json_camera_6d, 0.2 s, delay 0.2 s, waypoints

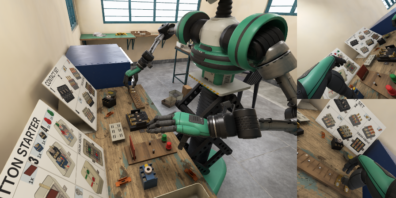R -115 -81 1018, -10 87 48, -94 7 -32, 15, tips 15 32 124, 24 62 125, 6 62 125, -10 40 66, -22 39 59. L 57 117 491, -54 64 54, 80 60 8, 96, tips 15 12 123, 21 -106 124, 4 -106 125, -13 -107 122, -28 -104 102. Base. Camera 504, 2 -86 -50
{"right": {"position": [-0.115, -0.081, 1.018], "rotation": [0.317, 0.485, -0.815, -0.944, 0.075, -0.322], "gripper": 0.015, "thumb": [0.015, 0.032, 0.124], "index": [0.024, 0.062, 0.125], "middle": [0.006, 0.062, 0.125], "ring": [-0.010, 0.040, 0.066], "little": [-0.022, 0.039, 0.059]}, "left": {"position": [0.057, 0.117, 0.491], "rotation": [0.271, -0.474, 0.838, 0.796, 0.600, 0.082], "gripper": 0.096, "thumb": [0.015, 0.012, 0.123], "index": [0.021, -0.106, 0.124], "middle": [0.004, -0.106, 0.125], "ring": [-0.013, -0.107, 0.122], "little": [-0.028, -0.104, 0.102]}, "base": [0.000, 0.000, 0.000]}

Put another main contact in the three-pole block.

{"right": {"position": [-0.118, -0.062, 1.029], "rotation": [0.317, 0.487, -0.814, -0.943, 0.071, -0.325], "gripper": 0.002, "thumb": [0.015, 0.039, 0.125], "index": [0.024, 0.054, 0.126], "middle": [0.006, 0.055, 0.126], "ring": [-0.010, 0.040, 0.066], "little": [-0.022, 0.040, 0.059]}, "left": {"position": [0.057, 0.117, 0.491], "rotation": [0.263, -0.475, 0.840, 0.798, 0.597, 0.088], "gripper": 0.096, "thumb": [0.015, 0.012, 0.123], "index": [0.021, -0.106, 0.124], "middle": [0.004, -0.106, 0.125], "ring": [-0.013, -0.107, 0.122], "little": [-0.028, -0.104, 0.102]}, "base": [0.000, 0.000, 0.000]}
